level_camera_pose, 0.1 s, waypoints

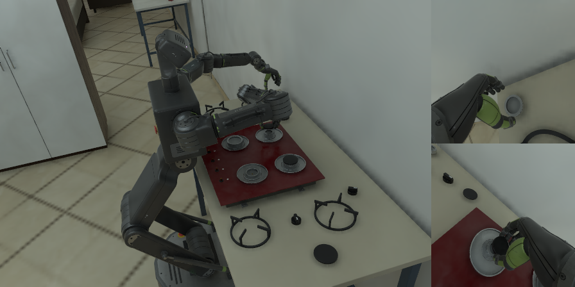R 149 875 1405, 0 100 0, 95 0 32, 40, tips 15 18 124, 22 73 126, 4 73 125, -13 66 122, -28 68 109. L 230 916 1900, 1 100 0, -88 1 -48, 70, tips 15 -5 125, 21 -89 126, 4 -90 125, -13 -90 122, -27 -91 108. Base. Camera 983, -6 56 83, 99 11 0
R537719601500600500595500532040t500500500i500500500m500500500r500500500l500500500 L558729725501600500412501452070t500500500i500500500m500500500r500500500l500500500 B500500500

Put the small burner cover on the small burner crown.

R537719601500600500595500531026t501519496i499490498m500493498r500501500l500501500 L558729725500600500412500452070r500501500l500499499
